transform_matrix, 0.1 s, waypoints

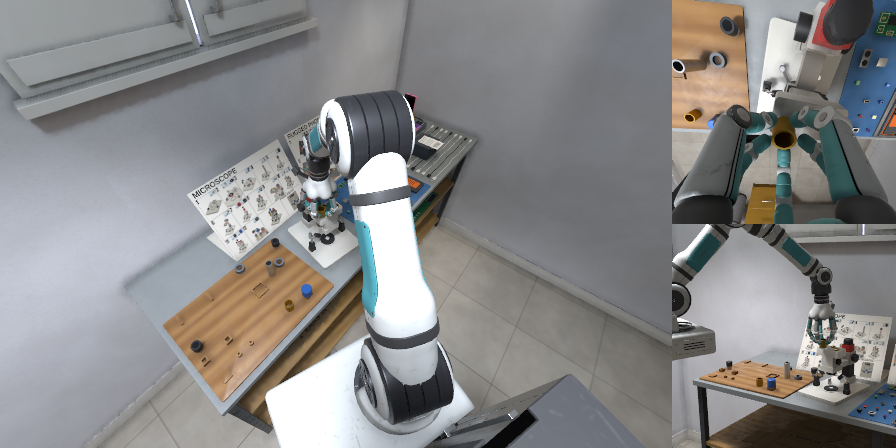R 616 -123 222, 2 -2 -100, -48 -87 0, 36, tips 0 -26 147, 24 -8 146, 15 21 147, -15 21 146, -24 -8 146. Base. Camera 12 149 904, 58 -31 -75, -48 -88 0
matrix: 0.875 -0.484 0.024 0.616 -0.484 -0.875 -0.017 -0.123 0.029 0.003 -1.000 0.222; gripper: 0.036; thumb: 0.000 -0.026 0.147; index: 0.024 -0.008 0.146; middle: 0.015 0.021 0.147; ring: -0.015 0.021 0.146; little: -0.024 -0.008 0.146
base: 0.000 0.000 0.000

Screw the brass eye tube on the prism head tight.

matrix: 0.970 -0.243 0.025 0.616 -0.243 -0.970 -0.014 -0.124 0.028 0.008 -1.000 0.222; thumb: 0.000 -0.026 0.146; little: -0.025 -0.009 0.147
